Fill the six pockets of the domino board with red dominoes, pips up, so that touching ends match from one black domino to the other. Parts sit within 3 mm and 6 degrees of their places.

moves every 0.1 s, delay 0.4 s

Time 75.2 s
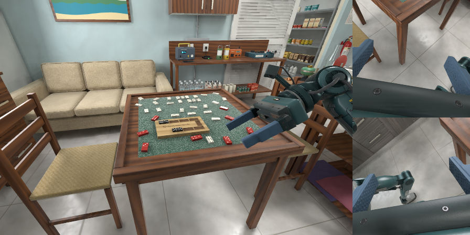C528 R533554328416553489506529595110e615569285 L414561296548559565575511434110e378588214 E488529

hold
B501499500
B503497501
B506493502
B509489504
B512485505
B515482505
B518479506
B520476507
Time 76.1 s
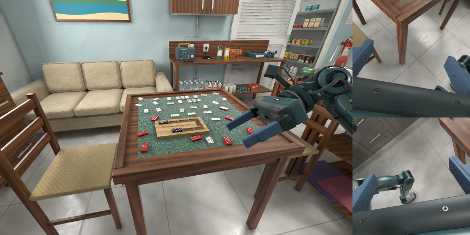C528 R533554328416553489506529595110e615569285 L414561296548559565575511434110e378588214 E488529

B522473508
B524470509
B527468510
B529466511
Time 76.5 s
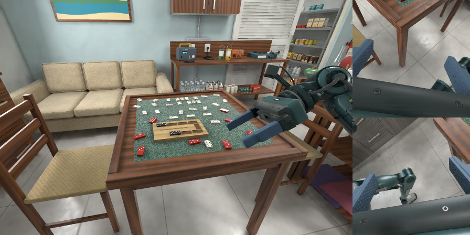C528 R533554328416553489506529595110e615569285 L414561296548559565575511434110e378588214 E488529

B530464511
B531463511
B532462511
B533461512
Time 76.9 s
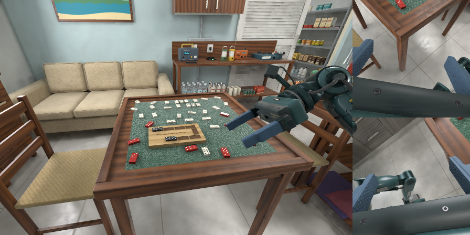C528 R533554328416553489506529595110e615569285 L414561296548559565575511434110e378588214 E488529

B534460512
B534460512
B534460512
B533460513
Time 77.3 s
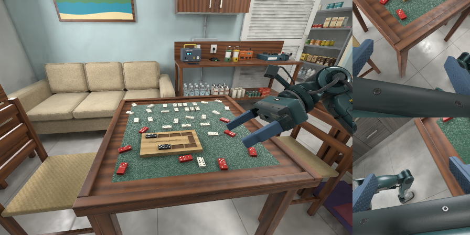C528 R533554328416553489506529595110e616569287 L414561296548559565575511434110e380588216 E488529

B532461512
B531463511
B531464511
B529465511
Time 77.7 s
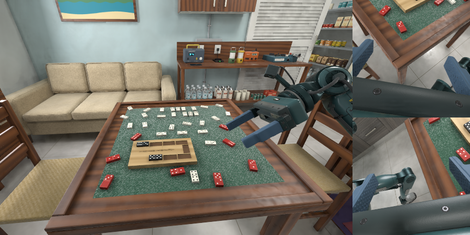C528 R533554328416553489506529595110e616569287 L414561296548559565575511434110e380588216 E488529

B527468510
B525470509
B523473508
B520475507
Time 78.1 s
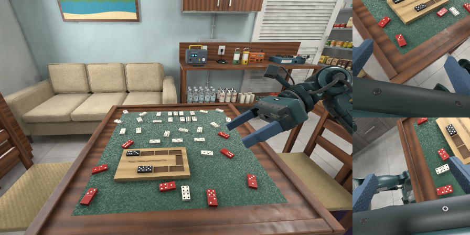C528 R533554328416553489506529595110e615569284 L414561296548559565575511434110e378588214 E488529

B518478507
B516482506
B513485505
B509488503
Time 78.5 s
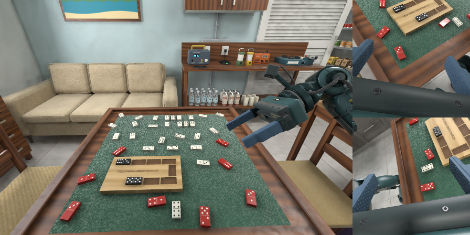C528 R533554328416553489506529595110e615569285 L414561296548559565575511434110e378588214 E488529

B506492502
B503496501
hold
hold
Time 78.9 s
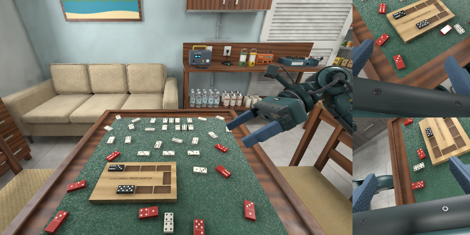C528 R533554328416553489506529595110e616569285 L414561296548559565575511434110e379588214 E488529

hold
hold
E502502
E515518
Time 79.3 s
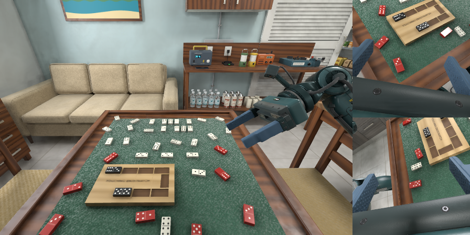C528 R533554328416553489506529595110e615569285 L414561296548559565575511434110e378588214 E488529

E537545
E557571
E565580
E553566
hold
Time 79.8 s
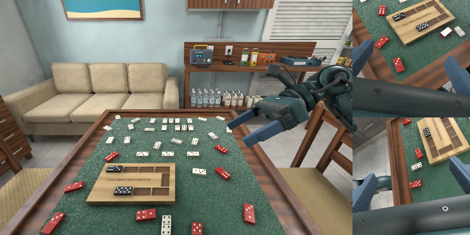C530 R536553327415553492509529595110e617569281 L416560298550559563573511432110e378587218 E489531

hold
hold
hold
hold
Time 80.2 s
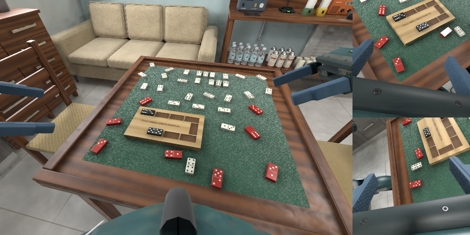C548 R560547318416553513533529590110e626562253 L436554320564559548553511416110e379581252 E504549

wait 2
L504508508496497502460
L508517516491494504460
L509526520488492506460
L508531519488491507460
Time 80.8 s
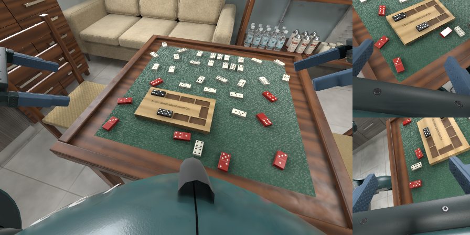C550 R562547317416553515534529589110e627562251 L437553322565559547552511415110e380581254 E505550

L507534517488490507460
L507535515488489507461
L506536513488489508500
L505537512489489508500e507501522
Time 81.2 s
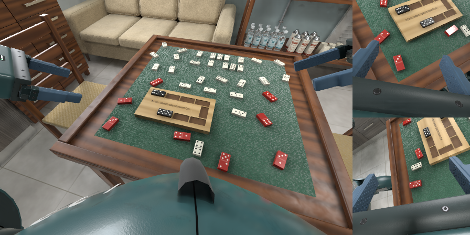C550 R562547317416553515534529589110e627562251 L441561328557569544559503419085e375572258 E505550

L504538511489488508500e513512522
L503538509490488508500e515515520
L502538506491487508500
L500538503491487508500
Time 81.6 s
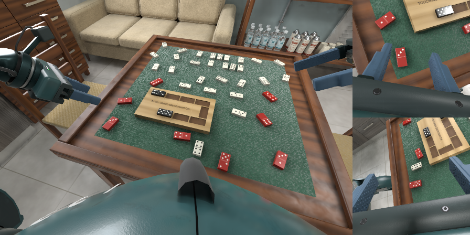C550 R562547317416553515534529589110e627562251 L443578335540583538572497431045e375567265 E505550

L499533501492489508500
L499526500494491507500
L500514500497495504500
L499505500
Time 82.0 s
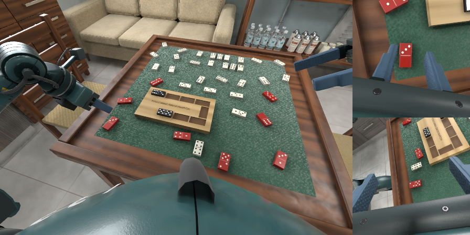C550 R562547317416553515534529589110e627562251 L444592337526591533583497444042e381573272 E505550

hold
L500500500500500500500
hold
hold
